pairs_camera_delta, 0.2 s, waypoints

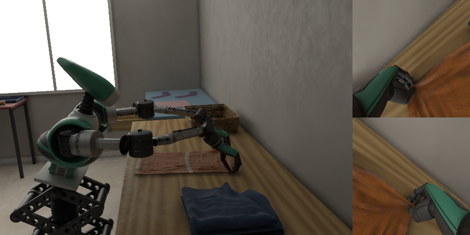R 245 233 1507, 7 97 23, 100 -7 -2, 4, tips 17 43 122, 22 61 125, 4 62 125, -13 56 122, -28 58 109. L 239 175 1740, 5 97 24, -100 4 2, 0, tips 16 -44 121, 21 -60 125, 4 -59 124, -12 -55 122, -27 -57 109. Base. Camera 1393, -4 -97 -24

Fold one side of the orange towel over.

R: position x=-3 y=-11 z=-3 rotation rx=-0.3 ry=+0.6 rz=+2.0 grip=-4 thumb thumb_x=+2 thumb_y=+24 thumb_z=-12 index index_x=-2 index_y=-17 index_z=-7 middle middle_x=+0 middle_y=-11 middle_z=-4 ring ring_x=+0 ring_y=+0 ring_z=+0 little little_x=+0 little_y=+0 little_z=+0 | L: position x=-5 y=-11 z=-3 rotation rx=+0.4 ry=+0.2 rz=+1.2 thumb thumb_x=+3 thumb_y=-23 thumb_z=-12 index index_x=-1 index_y=+17 index_z=-7 middle middle_x=+0 middle_y=+7 middle_z=-3 ring ring_x=+0 ring_y=+1 ring_z=+0 little little_x=+0 little_y=+0 little_z=+0 | base forward=+0 left=+0 turn_left=+0.0
